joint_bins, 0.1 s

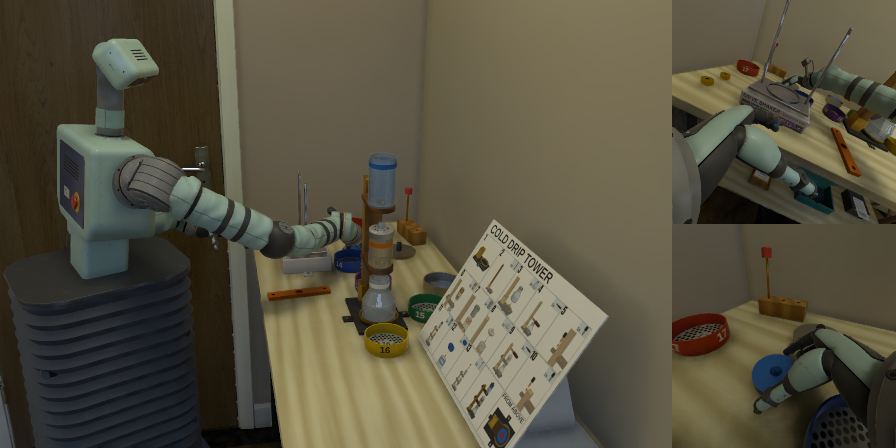R joints 58 27 -43 53 55 -34 73, 710 -113 820, 21 64 -74, 95 -32 0, 50, tips 13 -4 105, 13 81 106, 5 36 62. L joints -5 15 -36 133 26 -53 88, 334 -22 876, 8 -92 -39, -99 -13 11, 81, tips 13 10 103, 18 -89 104, 3 -90 105. Torso joints 235. Base. Camera -382 -1583 1570, 53 77 -35, 83 -56 0

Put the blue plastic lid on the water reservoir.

128 128 128 128 128 128 128 149 128 130 129 128 124 129 128 128 128 128 128 128 128 128 128 128 255 128 128 128 128 128 128 128 128 128 128 128 128 128
